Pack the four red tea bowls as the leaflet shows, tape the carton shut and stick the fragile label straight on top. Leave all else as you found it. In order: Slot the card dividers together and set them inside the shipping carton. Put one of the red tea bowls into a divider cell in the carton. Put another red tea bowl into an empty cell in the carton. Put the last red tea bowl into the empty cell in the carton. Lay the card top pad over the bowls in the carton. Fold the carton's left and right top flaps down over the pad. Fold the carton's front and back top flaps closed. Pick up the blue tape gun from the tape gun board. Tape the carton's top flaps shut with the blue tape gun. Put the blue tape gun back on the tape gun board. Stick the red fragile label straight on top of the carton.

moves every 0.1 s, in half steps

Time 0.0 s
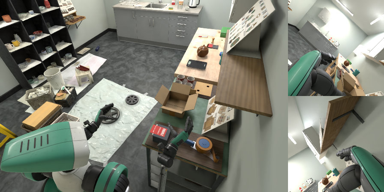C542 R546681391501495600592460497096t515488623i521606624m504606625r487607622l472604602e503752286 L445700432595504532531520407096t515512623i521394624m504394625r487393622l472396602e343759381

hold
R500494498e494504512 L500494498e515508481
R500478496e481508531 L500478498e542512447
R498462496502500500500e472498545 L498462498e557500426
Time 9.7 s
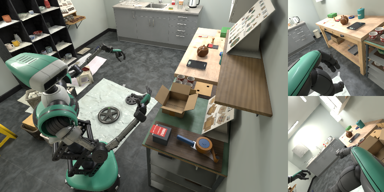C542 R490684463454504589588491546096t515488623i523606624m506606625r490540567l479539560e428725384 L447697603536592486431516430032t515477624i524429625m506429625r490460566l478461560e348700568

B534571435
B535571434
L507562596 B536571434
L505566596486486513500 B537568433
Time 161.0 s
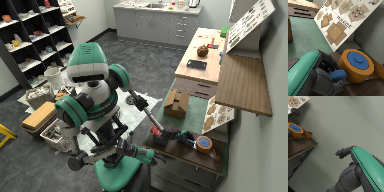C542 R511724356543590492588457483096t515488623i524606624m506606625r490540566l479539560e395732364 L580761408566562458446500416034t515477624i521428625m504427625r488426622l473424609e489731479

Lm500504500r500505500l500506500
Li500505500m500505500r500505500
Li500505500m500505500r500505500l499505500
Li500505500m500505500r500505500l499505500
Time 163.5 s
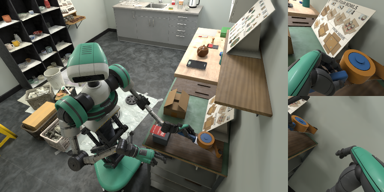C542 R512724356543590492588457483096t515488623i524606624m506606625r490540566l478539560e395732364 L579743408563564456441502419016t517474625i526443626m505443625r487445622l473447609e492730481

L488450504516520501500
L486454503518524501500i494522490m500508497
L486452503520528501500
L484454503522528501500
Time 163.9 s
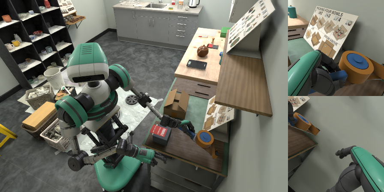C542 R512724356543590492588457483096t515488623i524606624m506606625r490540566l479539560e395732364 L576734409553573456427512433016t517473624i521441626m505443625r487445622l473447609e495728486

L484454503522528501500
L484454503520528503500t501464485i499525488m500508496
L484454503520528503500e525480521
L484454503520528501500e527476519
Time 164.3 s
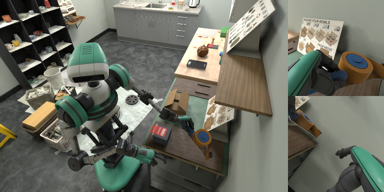C542 R512724356543590492588457483096t515488623i524606624m506606625r490540566l479539560e395732364 L573725409542581459415520452015t517473624i520441626m504443625r488446621l473447609e500725490

L484454503520528501500
L484454503522528503500
L484454503522528503500
L484456501520528503500
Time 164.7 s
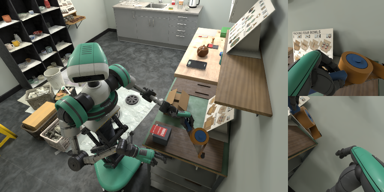C542 R512724356543590492588457483096t515488623i524606624m506606625r490540566l479539560e395732364 L570717410531588466406523474015t517473624i520441626m504443625r488446621l473447609e505720493

L484456501520528503500t500464485r501504499
L484456503520528501500
L484458503518528499500
L482460503516528497500t499465485
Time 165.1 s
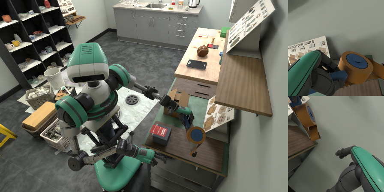C542 R512724356543590492588457483096t515488623i524606624m506606625r490540566l479539560e395732364 L567709410524593474403525498016t517473624i520441626m504443625r488446622l473447609e509714494

L482460503516528495500
L482464501514530493500
L484466501514530493500
L482466503512528490500e511478518
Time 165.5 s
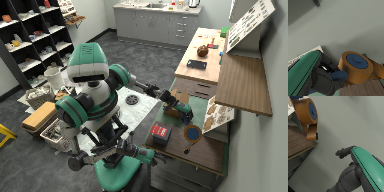C542 R512724356543590492588457483096t515488623i524606624m506606625r490540566l479539560e395732364 L563702411523595481406528522016t517473624i520441626m504443625r488446622l473447609e512710496

L482468503510528488500
L482470503510530488500t498465485i499525488
L482470503510530488500
L482470503510530488500
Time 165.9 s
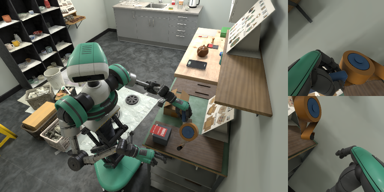C542 R512724356543590492588457483096t515488623i524606624m506606625r490540566l479539560e395732364 L560696411528595484416532545016t516474624i523443626m504443625r488445622l473447609e514706500

L482472503508530486500
L482472505506530486500
L482474505507530484500
L482474505507530484500
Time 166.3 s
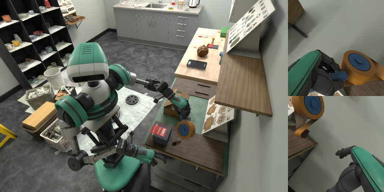C542 R512724356543590492588457483096t515488623i524606624m506606625r490540566l479539560e395732364 L557691412534593483432536564016t515474624i523443626m504443625r488445623l473447609e515704505

L480476503507530484500
L482476505507530484500
L482476505505532484500
L482476505505532484500
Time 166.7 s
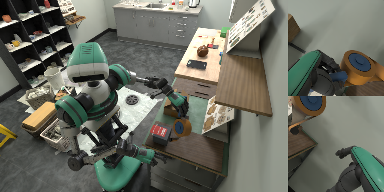C542 R512724356543590492588457483096t515488623i524606624m506606625r490540566l479539560e395732364 L554686412540589480454539580016t515474624i523444626m504443625r488444623l473447609e515701510

L482476505505532484500
L482476505505532484500t501462485m500507497r500507497l501502499
L482478505505530484500
L482476505505530484500
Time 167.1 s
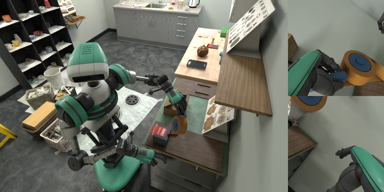C542 R512724356543590492588457483096t515488623i524606624m506606625r490540566l478539560e395732364 L551682413546585474478539589016t515475624i523444626m504443625r487445623l472447609e514699515

L482476505505532484500
L482476505505532484500
L484478505505532484500
L484478505505532484500
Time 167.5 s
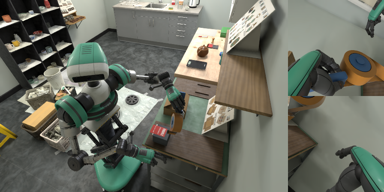C542 R512724356543590492588457483096t515488623i524606624m506606625r490540566l479539560e395732364 L548678413549581466505536593016t515475624i523444626m504443625r487445623l472447609e514696518

L482478505505530484500
L482476507507530484500
L484476507507532484500
L484476505505532484500
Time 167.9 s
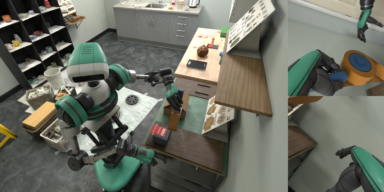C542 R512724356543590492588457483096t515488623i524606624m506606625r490540566l479539560e395732364 L545673414549577459531529591016t515475624i523444626m504443625r487445623l472447609e515694519

L484478505505532484500
L484478505507532484500
L484478505505528486500t502462485i496523488l502501500
L488486504502518490500
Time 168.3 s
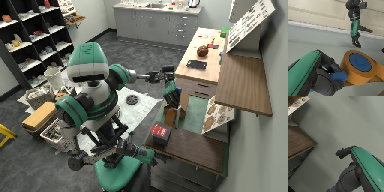C542 R512724356543590492588457483096t515488623i524606624m506606625r490540566l479539560e395732364 L543669414548573451552521583016t515475624i523444625m504443625r487445623l473447609e516693517

hold
hold
hold
B499502501
B497507502
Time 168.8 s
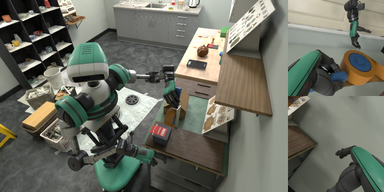C542 R512724357543590492588457483096t515488623i524606624m506606625r490540566l479539560e395732364 L543669414548573451553520582016t515475624i522444625m504443625r487445623l473447609e517692517

B495513504
L498496510498500502500 B492518506
B490522508
B488527509
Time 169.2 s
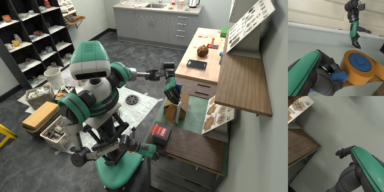C542 R516724366543590493589457485096t515488623i524606624m506606625r490540566l479539560e398732371 L545669425549573452551521583016t515475624i522444625m504443625r487445623l473447609e517692526

B484533507
B482540505
B482546505
B481551505
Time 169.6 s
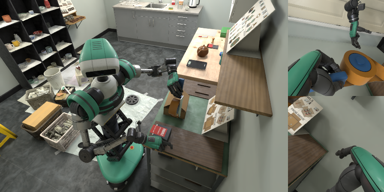C542 R523726381542591495590458488096t515488623i524606624m506606625r490540566l478539560e400733385 L551670440550574455548520586016t515475624i522444625m504443625r487445623l473447609e514692549

B479552507
Lt503462485i497524488m501506497r502507497 B478549514
L459484521 B479546517
L436476512 B479544518
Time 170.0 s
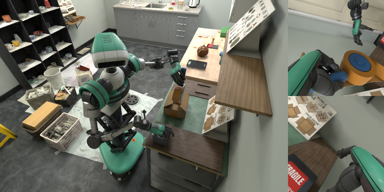C542 R530732407536593496592463487096t515488623i524606624m506606625r490540566l479539560e401733409 L561671472550576459540522589016t515475624i521444625m504443625r488444623l473447609e513691580

R466428547495490480500 L418472505495512486500 B478543518
R470410559495486476500 L408476499495516482500 B478543517
R474402565495484474500 L408480497497520482500 B479543516
R476406561495486474500 L414482495497520482500 B480542515
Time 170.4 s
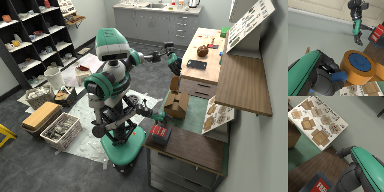C542 R532729435539592498592461493096t515488623i524606624m506606625r490540566l479539560e405733430 L558669501553575460537521590016t515475624i521444625m504443625r488444623l473447609e509690607

R474410559495486474500 L414482493497518482500 B482541514
R470412557495486474500 L412484493 B483538513
R466412555 L412484493497518484500 B484535512
R466414555497486474500 L414480491497518482500 B485531511
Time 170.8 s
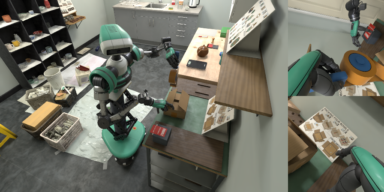C542 R536726459541591499591459498096t515488623i524606624m506606625r490540566l478539560e409734447 L558670523554574461536521591016t515475624i521444625m504443625r488444623l473447609e505690629

R466414555 L416476493 B487527509
R466414553 L418474493497516482500e549526422 B490523507
R466416551497486476500 L420474493497516482500e549526422 B492518506
R468418549 Le547524424 B494513505
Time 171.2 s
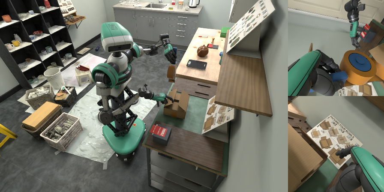C542 R537725474542591500591458501096t515488623i524606624m506606625r490540566l479539560e411734458 L556669538556574462535521591016t515475624i521444625m504443625r488444623l473447609e503691642

R466418549 L422474493497514482500 B497508503
R464418551
R466422551499486476500 L424474493
R466420549 L426474493495514480500t504462485m500505498l501502499
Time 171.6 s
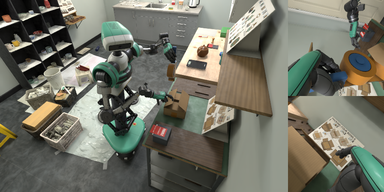C542 R538724477543590501590457501096t515488623i524606624m506606625r490540566l479539560e411734460 L556669540556574462535520592016t515475624i521444625m504443625r488444623l473447609e503691644

hold
R466420555497488476500
R466420555
hold
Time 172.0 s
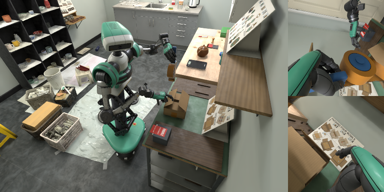C542 R537724477543590501590457501096t515488623i524606624m506606625r490540566l479539560e411734461 L556669540557573462535520591016t515474624i521444626m504443625r488444622l473448609e502691645

hold
L426474495e551532414
Rt509505502i500504499m500501500
Rt538528501i501515492m500511498r500497508l500500502
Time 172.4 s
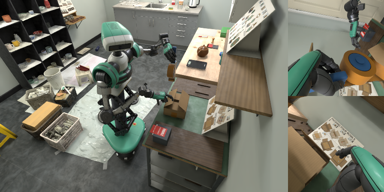C542 R537724477543590501590457501096t517489623i524607624m506606625r490540566l479539560e411734460 L556669540557573462535520591016t516474624i521444626m504443626r488444622l473448609e503694642

Rt557558486i502524486m499526493r498515540l499502521
Rt546582465i502529479m499536484r492562552l490530543
Rt506585453i502524480m498529483r493596524l483568532
Rt481559465i501514486m499517488r495580492l483578500
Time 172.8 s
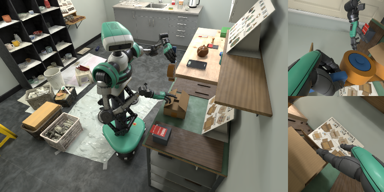C542 R537724477543590501590457501050t579575591i526636605m505644611r483600621l470571605e411734460 L556669540557573462535520591016t516474624i521444626m504443626r488444622l473448609e503693642

Rt482526484m499510491l488550482
Rt488508497i500503496r500512491l498518486
Rt494503500m500502497r500507494l500505495
R479432573r500506495
